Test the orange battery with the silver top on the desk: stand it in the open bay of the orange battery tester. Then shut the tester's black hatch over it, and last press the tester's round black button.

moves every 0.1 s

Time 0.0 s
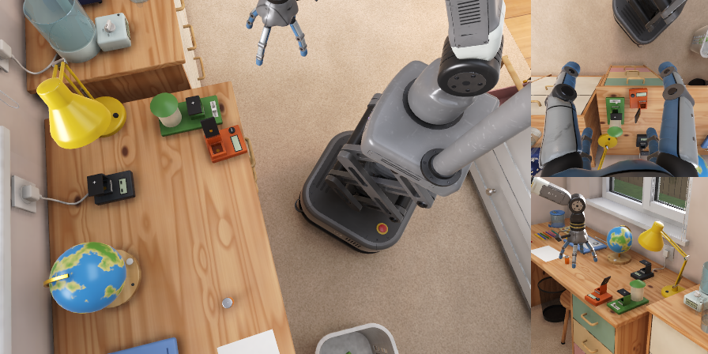C572 R507667385500600500447500415126t500427623i572500623m500572623r428500623e569588365

R501499500t500501500i499500500m500499500r501500500
Rt500504500i495500501m500499499r503500500
Rt500521505i492500502m500498499
Rt500533506i491500502m500497500r504500500
Rt500534503i492500501m500495500r505500500
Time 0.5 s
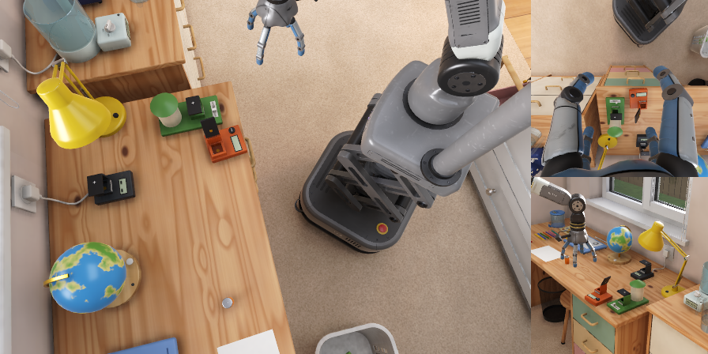C572 R507668385501600500447500415103t500453629i564500625m500569623r432500624e569589365

Rt500534498i493500500m500495500r505500500
Rt500533493i493500500m500496500r506500500
Rt500532489i493500500r506500500
Rt500528487i493500499r506500499
Rt500518490i493500499r505500499
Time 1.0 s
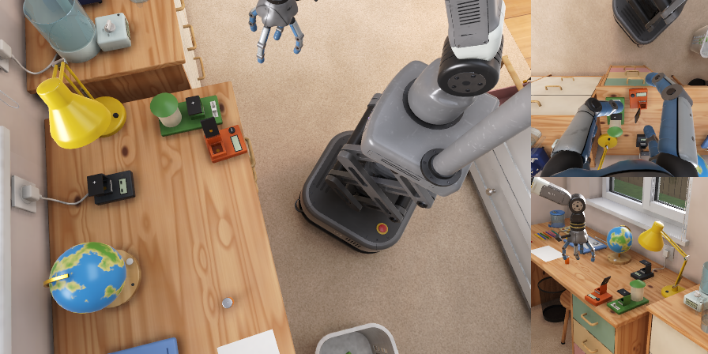C572 R507667385501600500447500415050t500501616i553500625m500564623r442500623e569589365

Ri494500499
Ri495500499r501500500
Ri496500499
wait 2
R502498501
R503497501
hold
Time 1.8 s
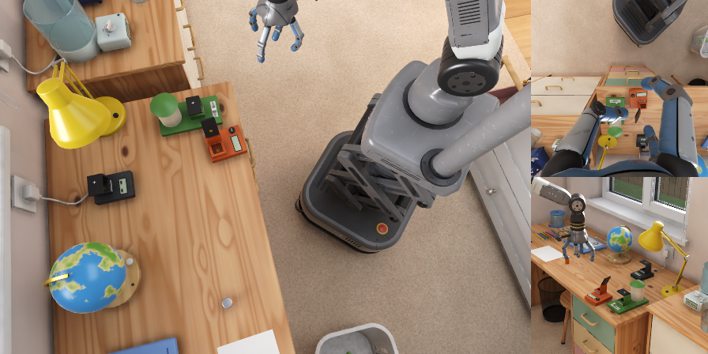C572 R507667385501600500447500415044t500507613i546500623m500564623r443500623e569588365

hold
hold
R502500500
R502505500e500505500
R501512500e500514500
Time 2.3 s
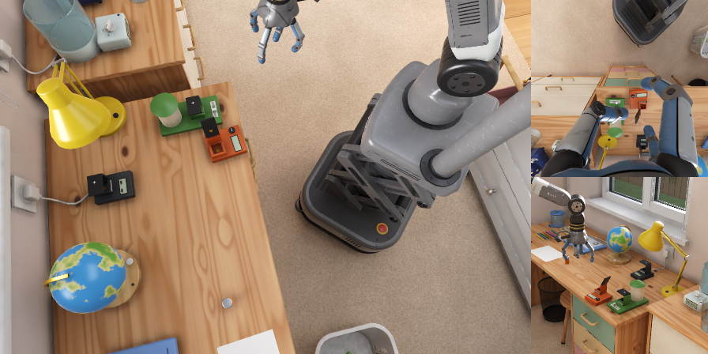C572 R508669385501600500447500415044t500507613i546500623m500564623r443500623e569589365

R501520500e500521500
R501524500e500523500
R502524500e500522500
R502521501e500521500
R501518501e501520500
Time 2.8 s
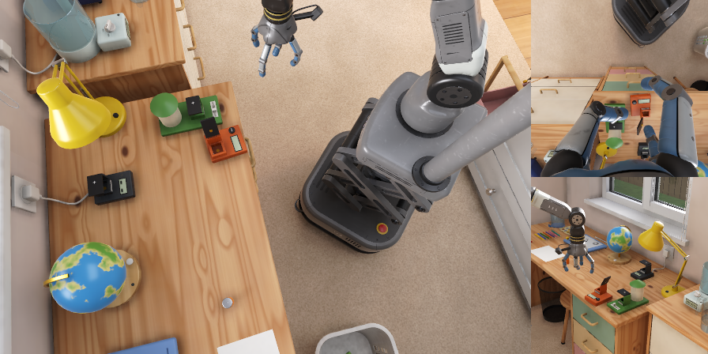C572 R508682385501600500447500415044t500507613i546500623m500564623r443500623e569601365

R501513500e502519499
Re502512499
hold
hold
hold
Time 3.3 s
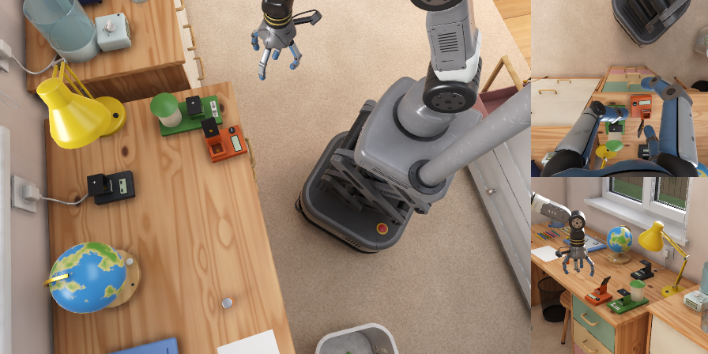C572 R508684385500600500447500415044t500507613i546500623m500564623r443500623e570606365

hold
R499502486499501501500
R496505470497502503500
R494507458496502504500
R494508452495502504500
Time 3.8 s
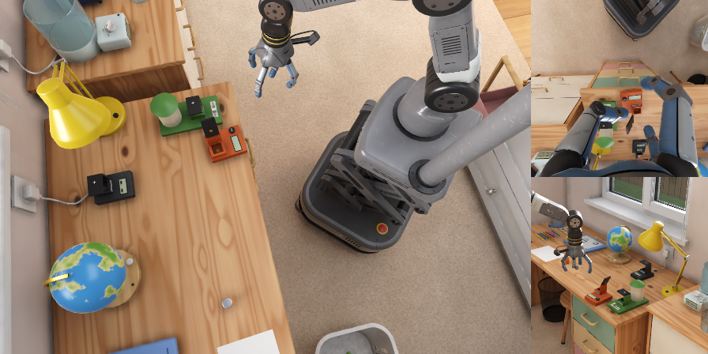C572 R505687371497600496445495416044t500507613i546500623m500564623r443500623e570605362

R493509450495503504500
R493509449495503504500
R493508449495502504500
R493508449494502504500
R493509450494503504500
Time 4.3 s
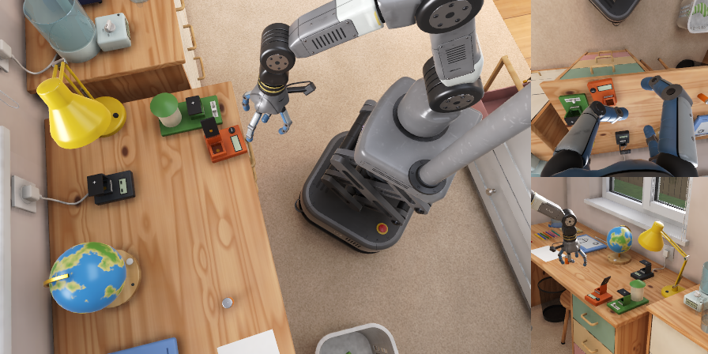C572 R501692342489599488442484420044t500507613i546500623m500564623r443500623e569605354

R493509450495503504500
R493509449495503505500
R492508449494502505500
R492508449494502504500
R492509450495503504500
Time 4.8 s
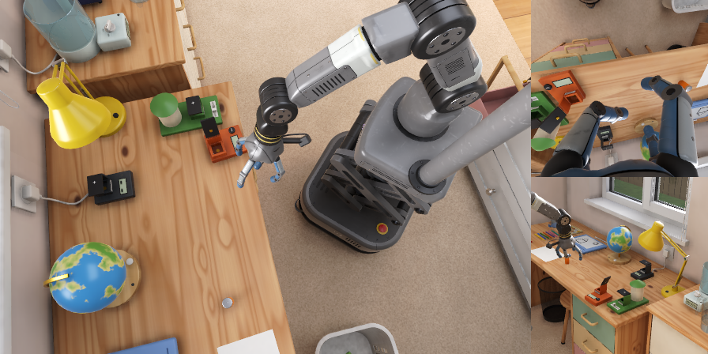C572 R496698314481596480440473425044t500507613i546500623m500564623r443500623e565609344

R493509450495503505500
R493508449494503505500
R492508449494502504500
R492509449494502504500
R492509449495503505500
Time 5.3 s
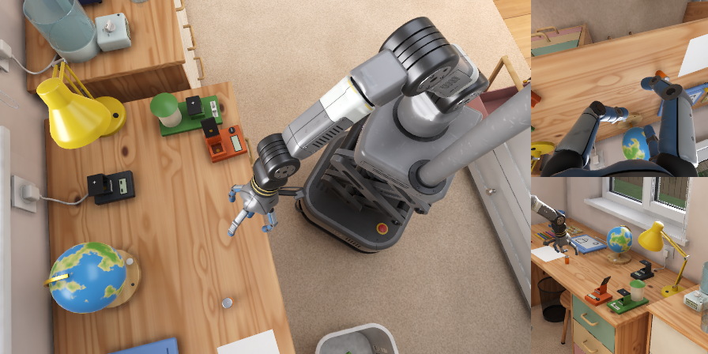C572 R491703286473592472438461431044t500507613i546500623m500564623r443500623e560616332

R492508449495503505500
R492508449495502505500
R492509450494502504500
R492511451494503504500
R492515453495503505500
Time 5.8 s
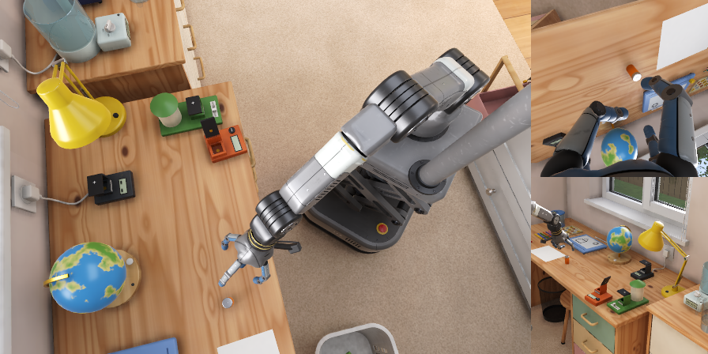C572 R487709259465587466438451439044t500507613i546500623m500564623r443500623e556629318

R493523460495502505500
R494529470495502504500
R496526481496502503500
R498518489498501503500
R499508495
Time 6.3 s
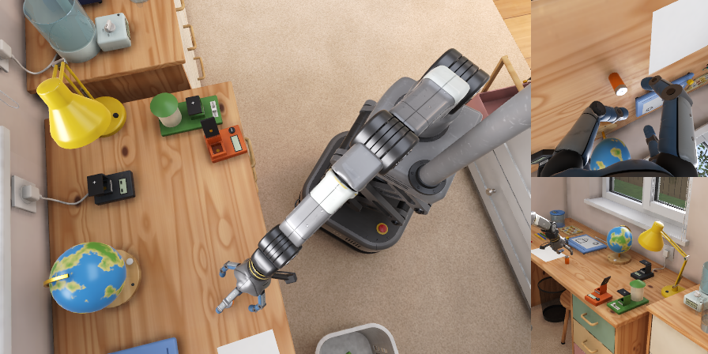C572 R485722246459583462439444443044t500507613i546500623m500564623r443500623e554645310

R500502499499500501500
hold
hold
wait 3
R500498502
hold
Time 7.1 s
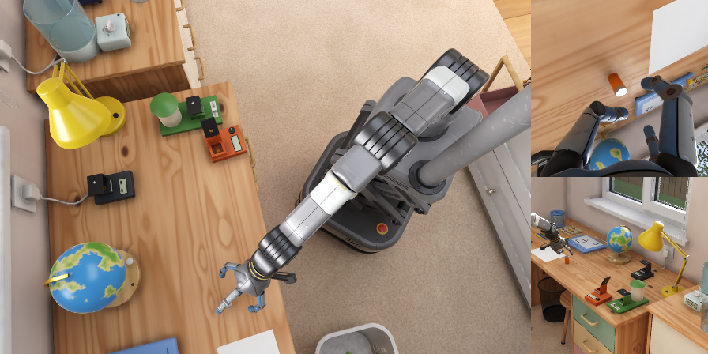C572 R484722246459583462440444444044t500507613i546500623m500564623r443500623e554645310

hold
hold
R496512497
R492525495
R494532496500500500500
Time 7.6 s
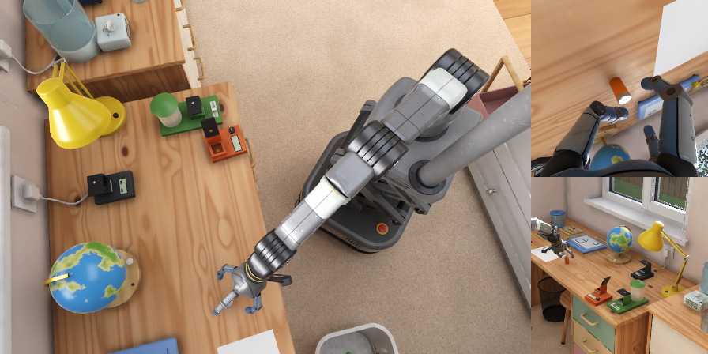C572 R482729244459583462439444444044t500507613i546500623m500564623r443500623e552652309

R498531498
R498524498500500500500
R498515498
R499506499
R500501500
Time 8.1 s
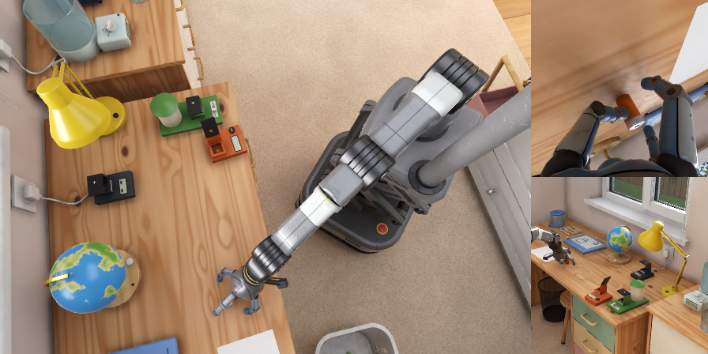C572 R481739243459583462439444443044t500507613i546500623m500564623r443500623e551666308

hold
hold
Rm500491500
Rm500480502
Rm500480502
Rm500481500
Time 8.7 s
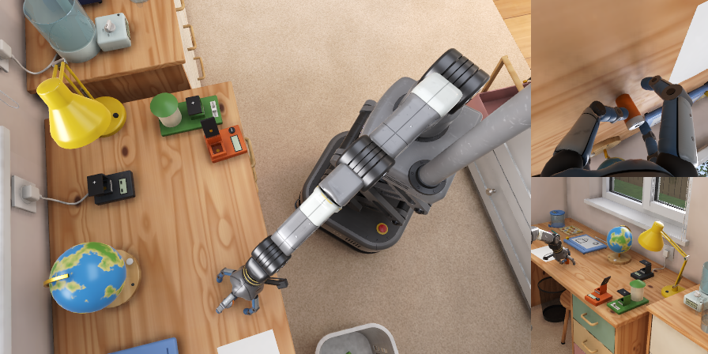C572 R481739243459583462439444444029t500507613i546500623m500549625r443500623e551666308

Rm500482499
Rm500483498
Rt500500501m500483498
Rt500503498m500482497
Rt500506496m500482496
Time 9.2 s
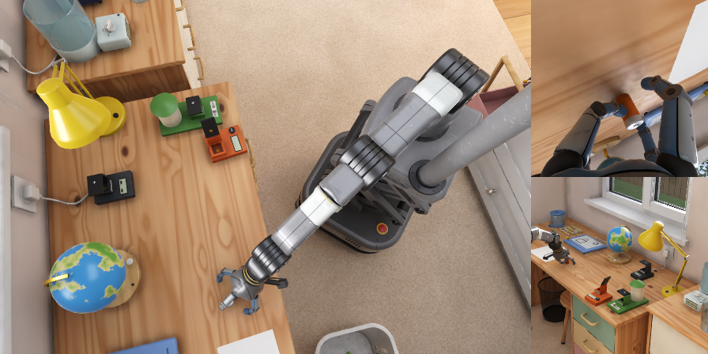C572 R481739243459583462439444444022t500504615i546500623m500540625r443500623e551666308

Rt500508492
hold
Rt500507493
R501497501
R501484504500501499500
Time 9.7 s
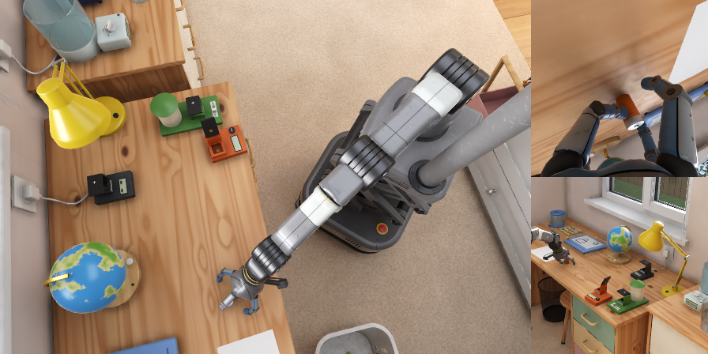C572 R481739243459583462439444443021t500506613i546500623m500540625r443500623e551666308

R501470507501503499500
R501461516501505498500
R502461526501505498500
R502473539502505498500
R502488549502505497500
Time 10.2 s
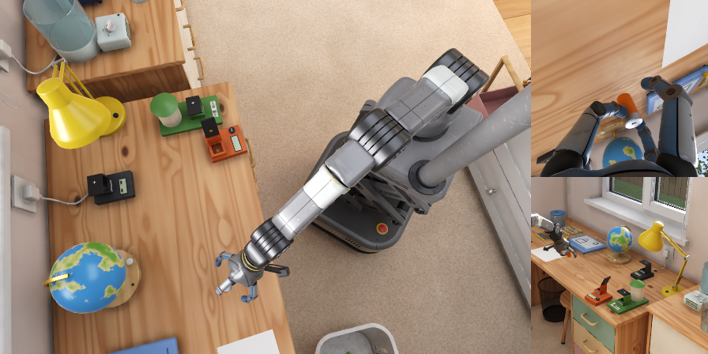C572 R481723254459585467433447447020t500505614i546500623m500539624r443500623e552644313

R502496554502506497500
R502498555502506497500
R502498554502505497500
R502499554502505498500
R503499554502506498500
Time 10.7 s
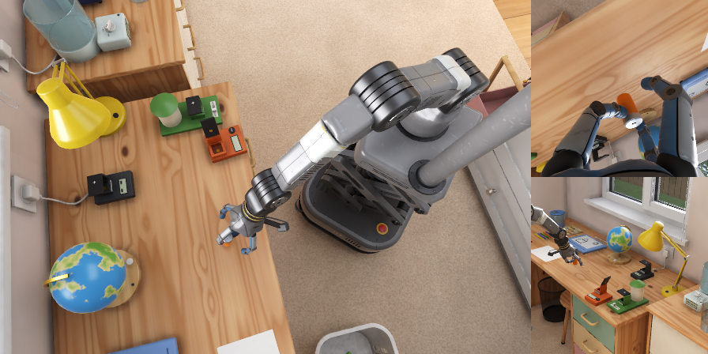C572 R481722283460588473426452453020t500505614i546500623m500539624r443500623e551629325

R503498554502506497500
R502498554502506497500
R502498554502505497500
R502498554502505498500
R503499555502506498500
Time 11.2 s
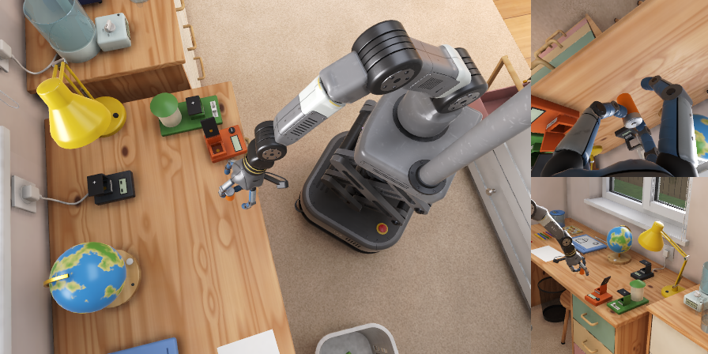C572 R482722313462590480419457460020t500505614i546500623m500539624r443500623e551622339

R503499554501506497500
R502498553501505497500
R500499553502505498500
R497500549502505498500
R486502534502504499500
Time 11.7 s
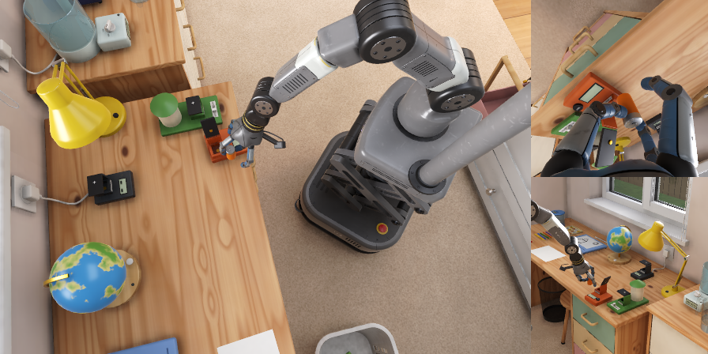C572 R481722341465592486414462467020t500505614i546500623m500539624r443500623e550620352

R476504517
R475504506
R480503501500500500500
R490501500
hold
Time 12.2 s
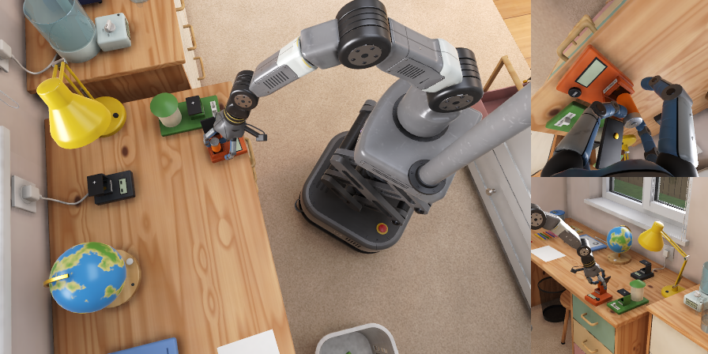C572 R471725345466593487413463468020t500505614i546500623m500539624r443500623e544628353

hold
hold
hold
hold
R501498499
hold
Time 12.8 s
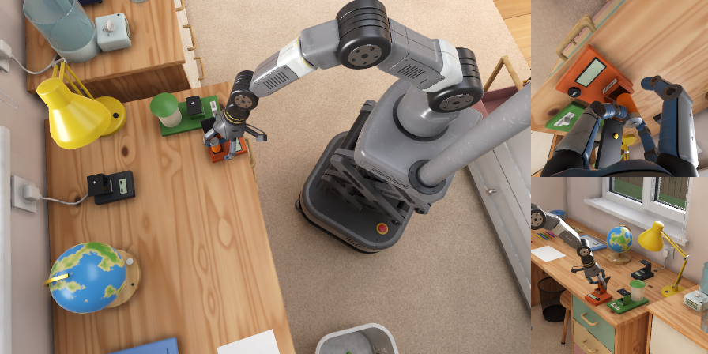C572 R471725345465593487413463468020t500505614i546500623m500539624r443500623e544628353

hold
hold
hold
R501500502
R501501503
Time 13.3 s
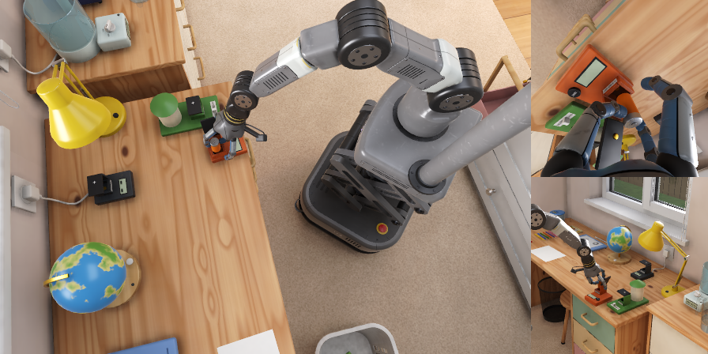C572 R470725346465593487413463468020t500505614i546500623m500539624r443500623e544628353

R502502503
R502503503
R501503502
R501503501
R502504500
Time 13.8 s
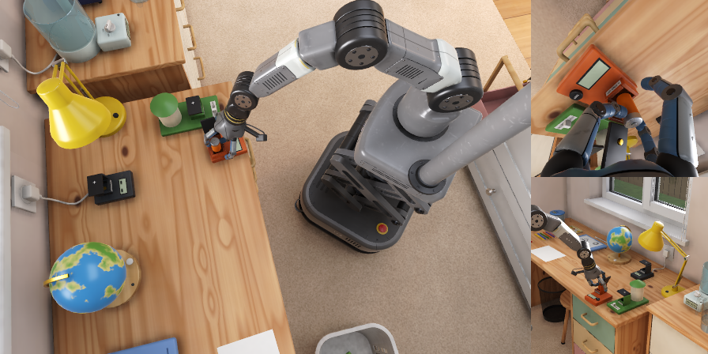C572 R471727346465593487413463468020t500505614i546500623m500539624r443500623e543630354

R502504500
R501504500
R500504500
R501504500
R502503500
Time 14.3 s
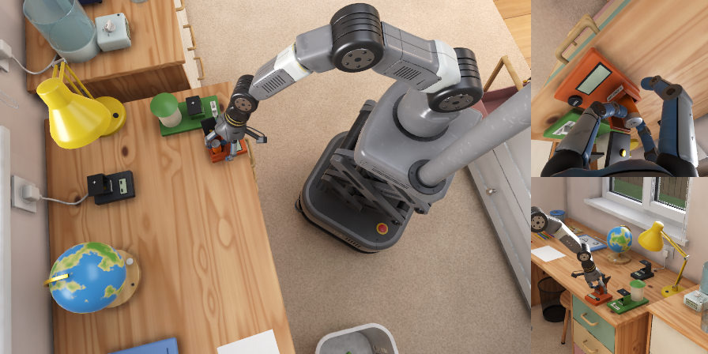C572 R471730346465593487413463468020t500505614i546500623m500539624r443500623e542632354

R502503500
R501502501
R501502501
R501502500
hold
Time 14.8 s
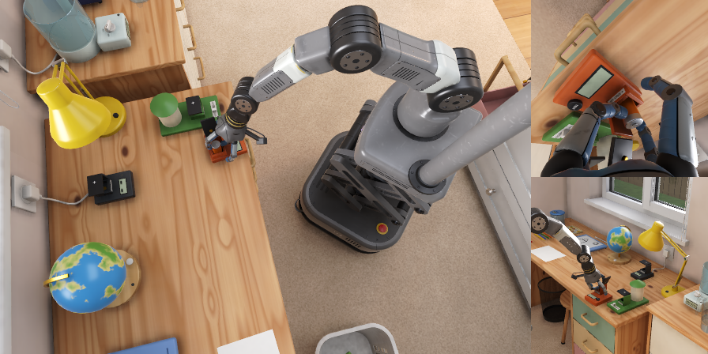C572 R471732346465593487413463468020t500506613i546500623m500539624r443500623e541633354

R501498500
hold
hold
hold
hold
hold
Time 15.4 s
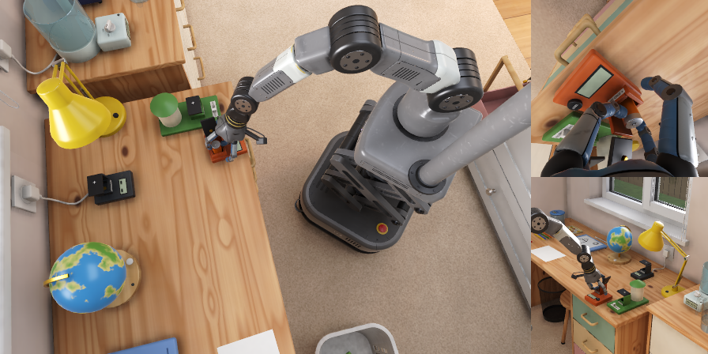C572 R471732346465593487413463468021t500505614i546500623m500539624r443500623e541633354

Rt500505494m500518499
Rt500504494m500520499
Rm500520499
Rt500501496m500511499
Rt500501495m500499500
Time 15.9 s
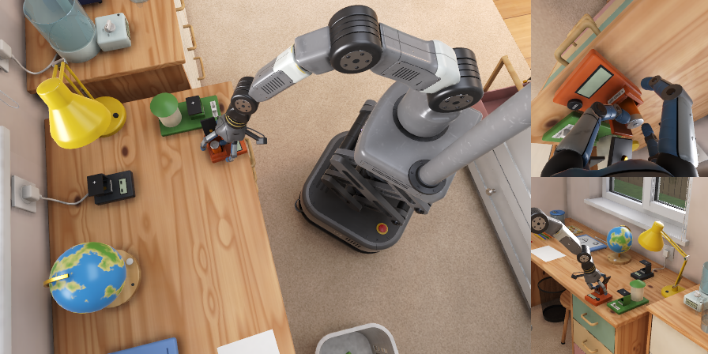C572 R471732346465593487413463468036t500509607i546500623m500559624r443500623e541633354

Rt500501499m500494501
Rt500500502
Rt500500504
Rm500498500
hold
Rt500500499
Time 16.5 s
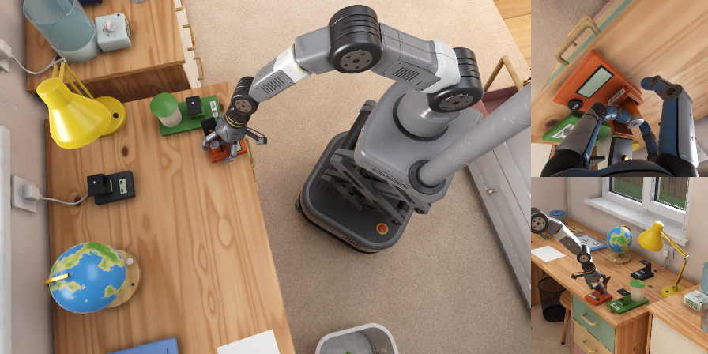C572 R471732346465593487413463468030t500509609i546500623m500553624r443500623e541633354

Rt500500497
R501497500t500497499
R502487501t500497499
R503476502t500500499
R501469505t500502500
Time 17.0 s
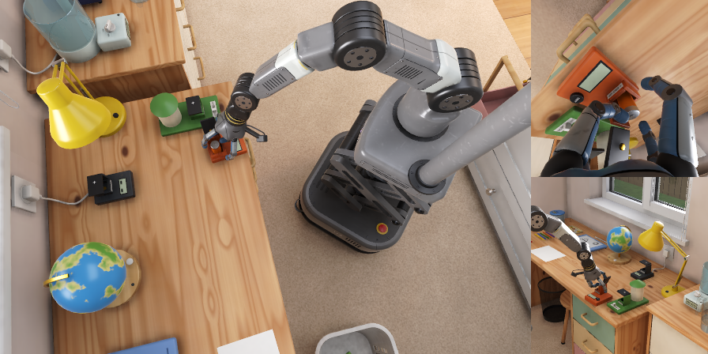C572 R471727347465593487413463468032t500507607i546500623m500553624r443500623e543629354

R497468508m500500499
R488473505t500501502
R482479498
R488485486t500500502
R499487477t500499502
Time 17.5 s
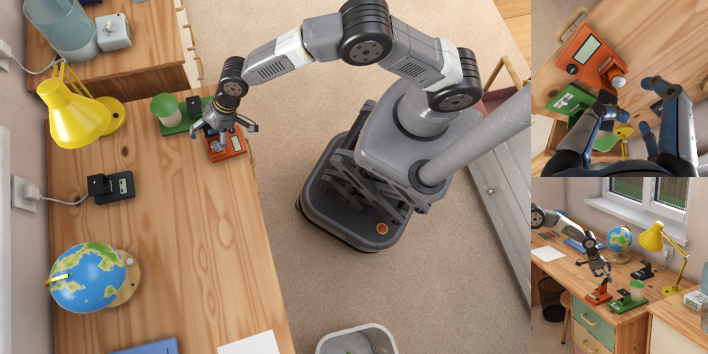C572 R465715346465593487413463468030t500509609i546500623m500552623r443500623e545627354

R508490473t500499502
R513494474t500499502
R514500476
R514504478t500501499
R512509481t500501498
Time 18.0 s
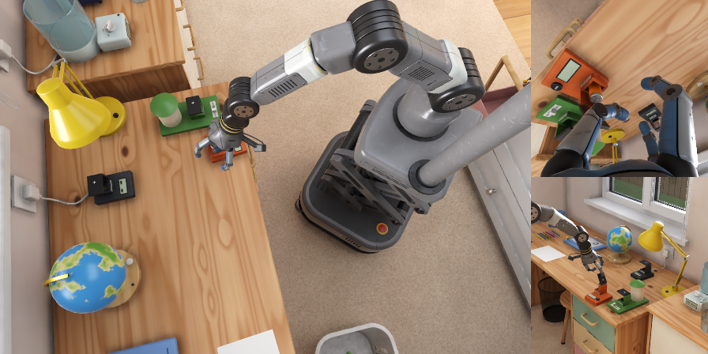C572 R471714333465593487413463468031t500508611i546500623m500552623r443500623e548623347

R508511486
R506511491
R504510494
R503509496
R502507498
